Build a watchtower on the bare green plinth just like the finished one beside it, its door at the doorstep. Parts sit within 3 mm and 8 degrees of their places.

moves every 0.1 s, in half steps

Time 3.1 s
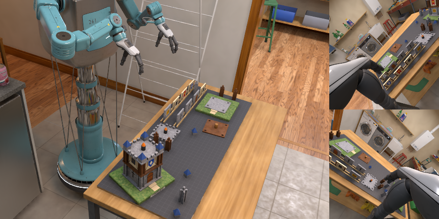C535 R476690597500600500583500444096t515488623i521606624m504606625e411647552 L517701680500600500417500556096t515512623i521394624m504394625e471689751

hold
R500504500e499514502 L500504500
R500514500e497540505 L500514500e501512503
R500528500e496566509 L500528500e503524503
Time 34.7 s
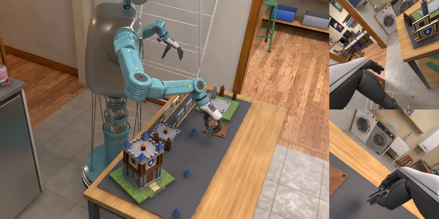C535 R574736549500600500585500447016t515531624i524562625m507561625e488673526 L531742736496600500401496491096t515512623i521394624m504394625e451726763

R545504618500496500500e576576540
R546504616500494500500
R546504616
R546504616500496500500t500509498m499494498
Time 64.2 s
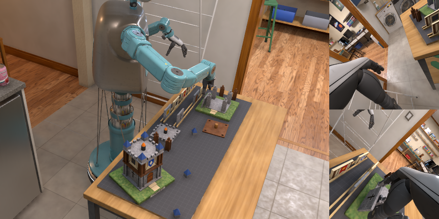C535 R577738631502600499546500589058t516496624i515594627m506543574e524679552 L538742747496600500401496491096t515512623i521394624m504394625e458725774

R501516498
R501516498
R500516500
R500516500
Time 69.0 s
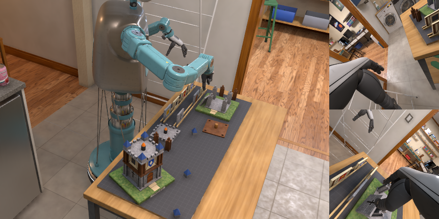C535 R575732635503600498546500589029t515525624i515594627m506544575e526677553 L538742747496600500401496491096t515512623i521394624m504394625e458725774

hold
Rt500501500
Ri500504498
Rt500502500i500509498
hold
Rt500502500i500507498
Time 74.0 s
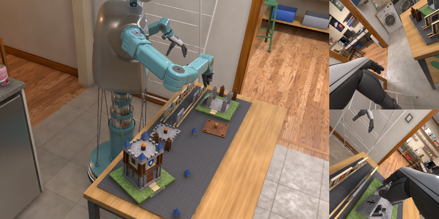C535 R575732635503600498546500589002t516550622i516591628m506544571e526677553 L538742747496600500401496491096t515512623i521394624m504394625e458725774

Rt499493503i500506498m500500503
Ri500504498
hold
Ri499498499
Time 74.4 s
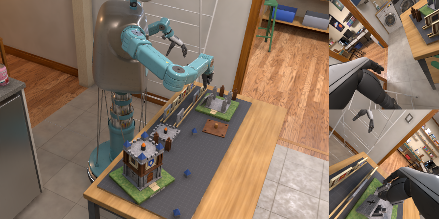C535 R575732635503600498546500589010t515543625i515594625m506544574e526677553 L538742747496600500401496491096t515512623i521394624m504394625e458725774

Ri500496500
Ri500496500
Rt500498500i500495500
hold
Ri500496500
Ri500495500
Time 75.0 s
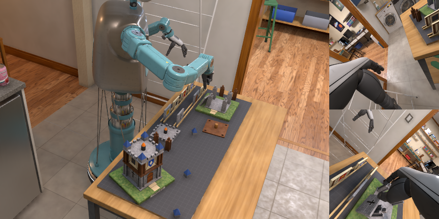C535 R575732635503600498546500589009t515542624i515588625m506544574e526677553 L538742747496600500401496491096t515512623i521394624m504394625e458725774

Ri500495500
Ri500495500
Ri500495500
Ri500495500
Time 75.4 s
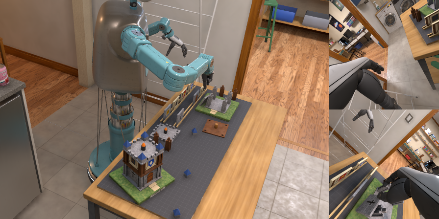C535 R575732635503600498546500589006t515541625i515581625m506544574e526677553 L538742747496600500401496491096t515512623i521394624m504394625e458725774

Ri500495500
Ri500495500
Ri500495500
Ri500495500
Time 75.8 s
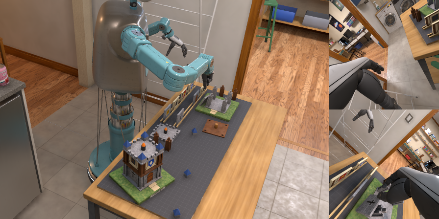C535 R575732635503600498546500589003t515541625i515575626m506544574e526677553 L538742747496600500401496491096t515512623i521394624m504394625e458725774

Ri500495500
Ri500495500
Ri500495500
Ri500494500
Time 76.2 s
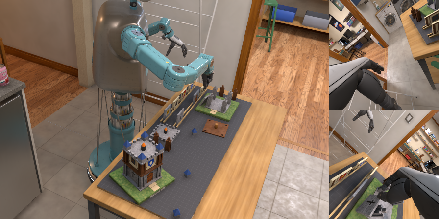C535 R575732635503600498546500589000t515541625i516569626m506544574e526677553 L538742747496600500401496491096t515512623i521394624m504394625e458725774

Ri500495500
Ri500494500
Ri500494500
Ri500494500
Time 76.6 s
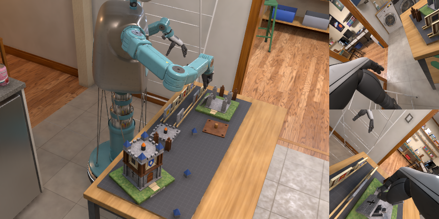C535 R575732635503600498546500589000t515541625i516562626m506544574e526677553 L538742747496600500401496491096t515512623i521394624m504394625e458725774

Ri501494500
hold
Rt499492502i500507502m500501504
Rt499474503i501521503m499504525
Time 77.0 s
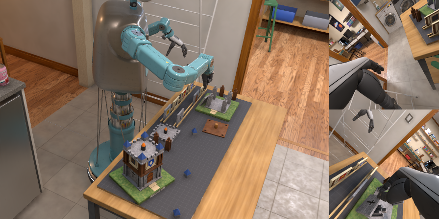C535 R575732635503600498546500589000t515540625i516559626m506544575e526677553 L538742747496600500401496491096t515512623i521394624m504394625e458725774

Rt500461501i503536501m499528545
Rt501457497i506533498m498551543
Rt501469495i506522497m498555524
Rt500483496i505513496m502530506
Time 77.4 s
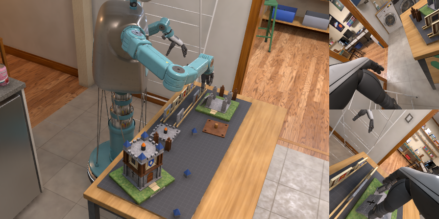C535 R575732635503600498546500589083t515495625i521595627m504589625e526677553 L538742747496600500401496491096t515512623i521394624m504394625e458725774

Ri503511497m502516500
Rm502508500
Rt500505501i500502499m501498500
R500496500500502500500t500512502i500493501m501488500
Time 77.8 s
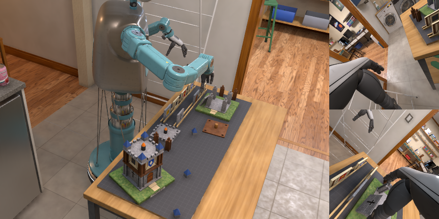C535 R575732635503600498546500589096t515489623i524604625m506604625e526677553 L538742747496600500401496491096t515512623i521394624m504394625e458725774

R502490501500504500500t500517501i500487501
R506488501498518504500i500488500m500488500
R511490501496536509500t500511500i500490500m500488500
R515496500495550511500t500511500i500490500m500488500
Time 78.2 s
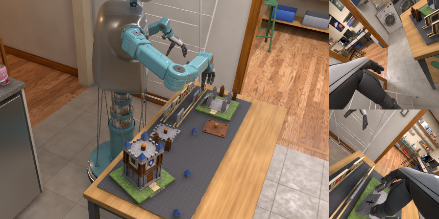C535 R576730635499600497558503582067t515507624i524589626m506587625e527676554 L538742747496600500401496491096t515512623i521394624m504394625e458725774

R518500499494556513500t500514500i500489500m500488500
R519504498494558513500t500512500i500490500m500488500
R521504498494558513500t500510500i500489500m500488500
R520504500494558513500t500509500i500488500m500489500
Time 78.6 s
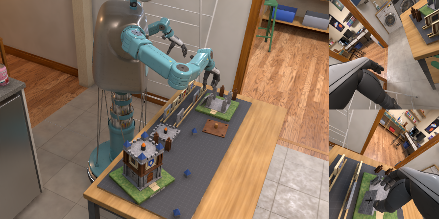C535 R579730635488599496585513551038t515521625i524576626m507572626e532677559 L538742747496600500401496491096t515512623i521394624m504394625e458725774

R518502499492558512500t500508500i500489500m500494500e529496533
R519502498492558512500t500503500m500496500
R519502498494558513500i500498499
R518504499494558513500t501505499i500496499m500497499
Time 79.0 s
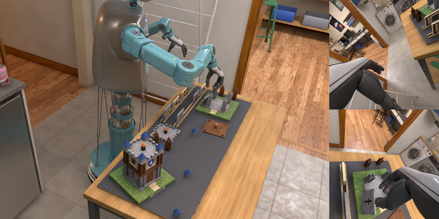C535 R583731634477597499597523511023t515527625i524566626m506565626e537677566 L538742747496600500401496491096t515512623i521394624m504394625e458725774

R516504499494556513500t500502500i500499500m500500499
R517504497494556513500m500501500
R517502497494558513500
R519504498492558512500e523496541
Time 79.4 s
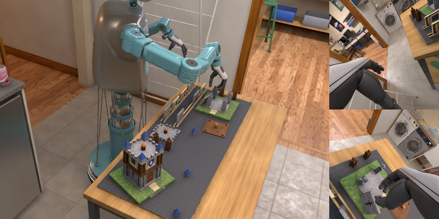C535 R586731634469595506590532469021t515529625i524565626m507565625e543678574 L538742747496600500401496491096t515512623i521394624m504394625e458725774

R516506499492556512500
R507518499496544509500
R497530503497528505500
R492530503498514504500
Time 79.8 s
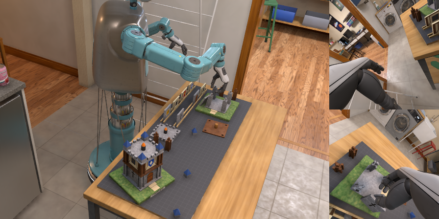C535 R588735634465593514573536442021t515529625i524565626m506565625e545679581 L538742747496600500401496491096t515512623i521394624m504394625e458725774

R495520502
R497510501
hold
hold
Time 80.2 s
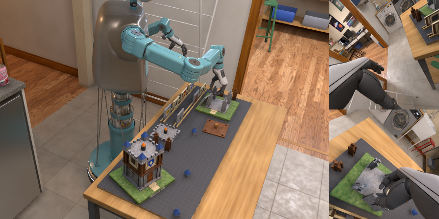C535 R587738635465593514571536440021t515529625i524565626m506565625e545681582 L538742747496600500401496491096t515512623i521394624m504394625e458725774

hold
R499506502
R497512503
R494514504
R494514504
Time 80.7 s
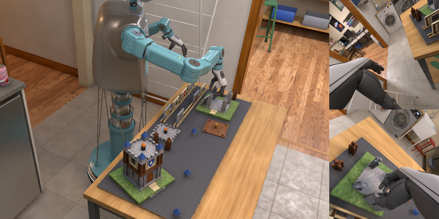C535 R586740635465592514571536440021t515529625i524565626m506565625e545682582 L538742747496600500401496491096t515512623i521394624m504394625e458725774

R495514502
R495516502
R495516502499500497500
R495516502
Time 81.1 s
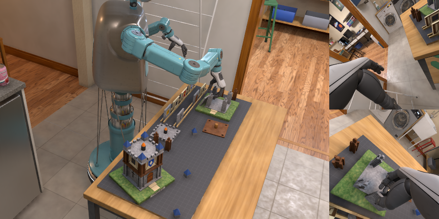C535 R585743635465593514572536440021t515529625i524565626m507565625e545683582 L538742747496600500401496491096t515512623i521394624m504394625e458725774

R494516504
R495516502
hold
hold
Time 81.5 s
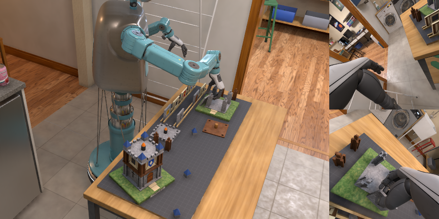C535 R584746636466593514572535440021t515529625i524565626m506565625e544685582 L538742747496600500401496491096t515512623i521394624m504394625e458725774

R499500502
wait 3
Rt500506500i500494500m500495500
hold
Rt500506500i500494500m500495500
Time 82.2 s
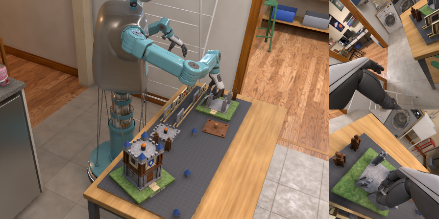C535 R584746636466593514572535440012t515534625i524560626m506561625e544685582 L538742747496600500401496491096t515512623i521394624m504394625e458725774

Rt500505500i500494500m500495500
Rt500505500i500494500m500495500
Rt500505500i500493500m500495500
Rt500500499i500499499
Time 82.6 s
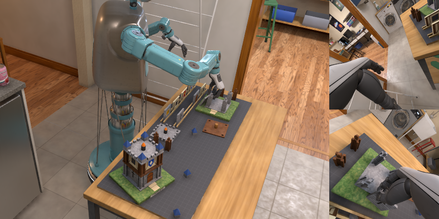C535 R584746636466593514572535440005t515536626i525555627m507556626e544685582 L538742747496600500401496491096t515512623i521394624m504394625e458725774

Rt501508497i499495498m500497498
Rt501515495i498494497m499495497
Rt502519493i498492496m499494496
R499496502i498491497
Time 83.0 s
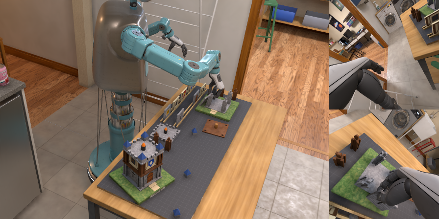C535 R584746636466593514572535440003t515537624i524555626m506556625e544685582 L538742747496600500401496491096t515512623i521394624m504394625e458725774

R499492506t502517494
R497476516m500493497
R496458529i497491496
R494440528500498500500e513470515
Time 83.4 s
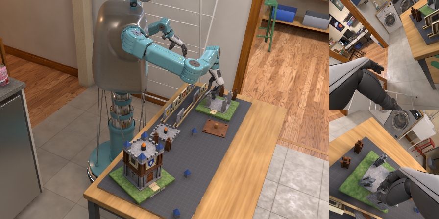C535 R583739640466593514572535440003t515538624i524555626m507556625e546683584 L538742747496600500401496491096t515512623i521394624m504394625e458725774

R489428515498498499500e510460502
R475434493494494493500e502458481
R451460473490488484500e492456459
R431484459488484479500e484454449
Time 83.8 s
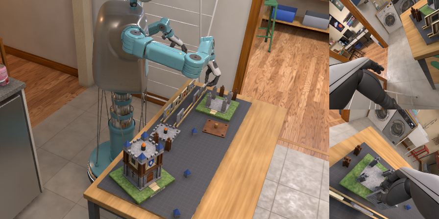C535 R576729638473596507578526443003t515538624i524555626m507556625e546675581 L538742747496600500401496491096t515512623i521394624m504394625e458726774

R423494451484482477500e480464449
R422498451482482476500e482464459
R421504452484482477500e486454469
R433520458487484481500e492458488
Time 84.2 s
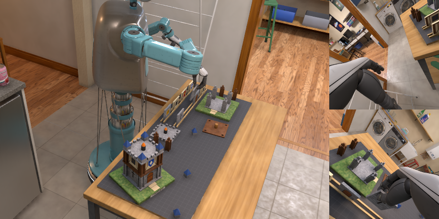C535 R560729627491599493588505452003t515538624i524555626m507556625e542666571 L538742747496600500401496491096t515512623i521394624m504394625e458725774

R456546471491490487500e500492500
R478564485494494495500e505524509
R491570496
R497556501
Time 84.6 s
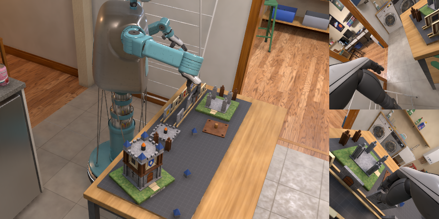C535 R556742624495599489590500456003t515538624i524555626m507556625e543668572 L538742747496600500401496491096t515512623i521394624m504394625e458725774

R500536500
R500516500
hold
hold
hold
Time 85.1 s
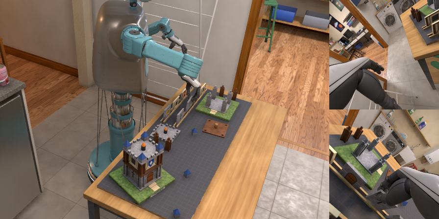C535 R556745624495599489590500456003t515538624i524555626m507556625e543671573 L538742747496600500401496491096t515512623i521394624m504394625e458725774

R499500502497504497500
R498502504489510491500t503516494m499492496
R497504505482512487500
R496504505478512485500e524514562
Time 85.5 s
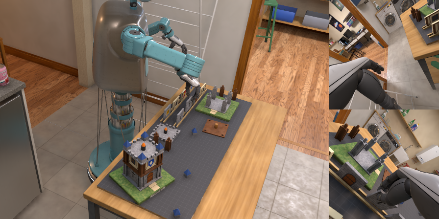C535 R556746624501598480586490450003t515538624i524555626m507556625e545674579 L538742747496600500401496491096t515512623i521394624m504394625e458725774

R497504503484510488500e521502556
R499506502492506494500
R500508500e505498513
R500510500e503496508
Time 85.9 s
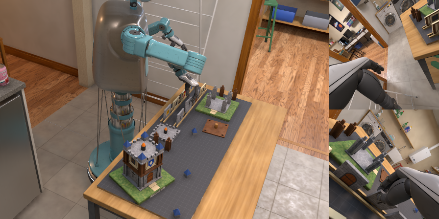C535 R555747624504597475584483448003t515538624i524555626m507556625e548674586 L538742747496600500401496491096t515512623i521394624m504394625e458725774

R500510500
R500510500
R500500500
hold
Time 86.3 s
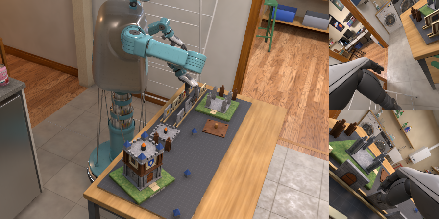C535 R555747625504597475584483448003t515538624i524555626m507556625e549674587 L538742747496600500401496491096t515512623i521394624m504394625e458725774

hold
hold
hold
hold
Rt502509497i499495498m499496498
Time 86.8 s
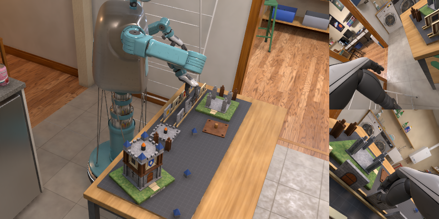C535 R555747625504597475584483448003t515538624i524555626m507556625e548674587 L538742747496600500401496491096t515512623i521394624m504394625e458725774

Rt500501500i500499500m500499500
Rt500499500i500501500m500501500
Rt500499500i500502500m500502500
Rt500498500i500502500m500502500
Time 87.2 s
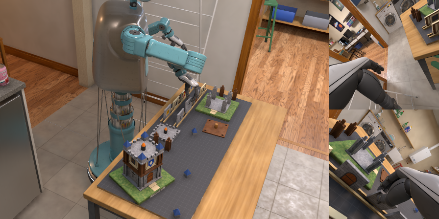C535 R555747625504597475584483448007t514535625i524556626m507558625e548674587 L538742747496600500401496491096t515512623i521394624m504394625e458725774

Rt500498500i500503500m500503500
Rt500494500i500508500m500506500
Rt501495500i500507500
hold
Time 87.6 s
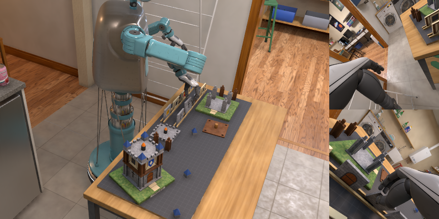C535 R555747624504597475584483448017t515531625i524563626m506563625e548674587 L538742747496600500401496491096t515512623i521394624m504394625e458725774

hold
hold
hold
R500496500
R501488503
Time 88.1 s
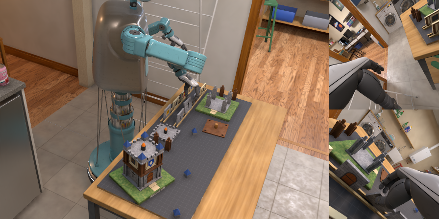C535 R555747625504597475584483448020t515530625i524565626m506564625e548674587 L538742747496600500401496491096t515512623i521394624m504394625e458725774

R502470505e504476502
R500446509500498500500e508444512
R511436501502492501500e503414499
R535444477505482503500e482412454
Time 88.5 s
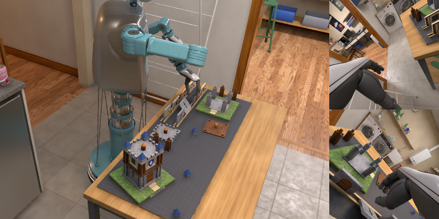C535 R557737626504597475585484450020t515530625i524565626m506564625e549663587 L538742747496600500401496491096t515512623i521394624m504394625e458725774

R559460454508474506500e457440403
R571472438510468507500e434464375
R578478432511466505500e418494372
R578480432511464505500e409508381
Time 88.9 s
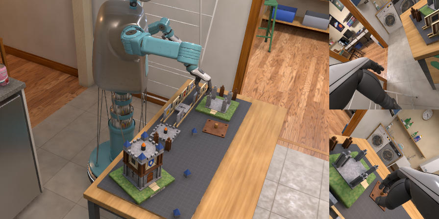C535 R570731614504599483594490469020t515530625i524565626m506564625e537655564 L538742747496600500401496491096t515512623i521394624m504394625e457725774

R578480430511464505500e412508404
R578482430510464507500e423508429
R580480431510464507500
R581480429511462505500e452512465
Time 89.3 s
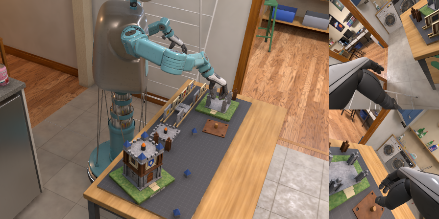C535 R587727600502600492600497493020t515530625i524565626m506564625e520656548 L538742747496600500401496491096t515512623i521394624m504394625e458725774

R578480432511464505500e472512480
R570482440509468504500
R557484453508474502500
R535492472504484500500
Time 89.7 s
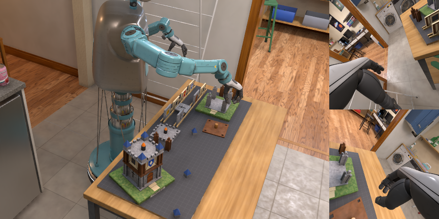C535 R601723587500600500599500516020t515530625i524565626m506564625e517657546 L538742747496600500401496491096t515512623i521394624m504394625e458725774

R515496487
R503500497500498500500
R500500500
hold
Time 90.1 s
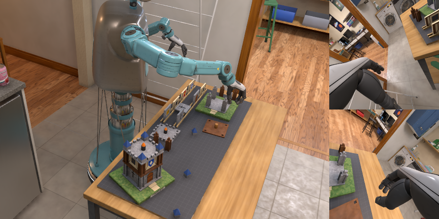C535 R603722586500600501598500519020t515530625i524565626m506564625e517657546 L538742747496600500401496491096t515512623i521394624m504394625e458725774

hold
R504496500498500499500
R512488499
R526472497
R540458494
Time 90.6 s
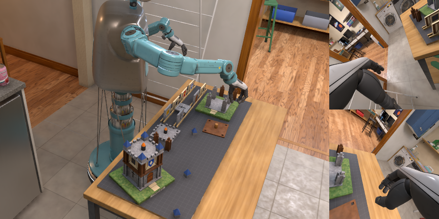C535 R606719585501600500598500519020t515530625i524565626m506564625e519656547 L538742747496600500401496491096t515512623i521394624m504394625e458725774

R547452493
R545454492
R531468495
R517484497
